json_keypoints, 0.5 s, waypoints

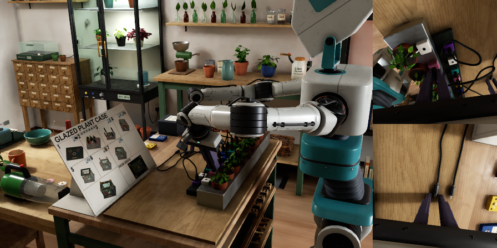R 641 -76 27, 14 -1 -99, 99 -1 14, 21. L 411 204 114, -9 -47 -88, 98 -20 1, 11. Base. Camera -57 1386 721, 41 -85 -33, -90 -43 -3
{"right": {"points": [624.5, -75.4, 145.8, 620.5, -75.8, 24.1, 661.2, -76.2, 29.7]}, "left": {"points": [422.1, 260.6, 219.8, 426.5, 200.9, 114.6, 395.7, 207.2, 114.4]}, "base": [0.0, 0.0, 0.000]}

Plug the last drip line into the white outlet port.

{"right": {"points": [624.8, -75.4, 144.5, 631.5, -76.0, 24.3, 651.3, -76.3, 27.1]}, "left": {"points": [422.6, 260.9, 221.0, 434.4, 200.2, 115.6, 389.0, 209.5, 115.3]}}
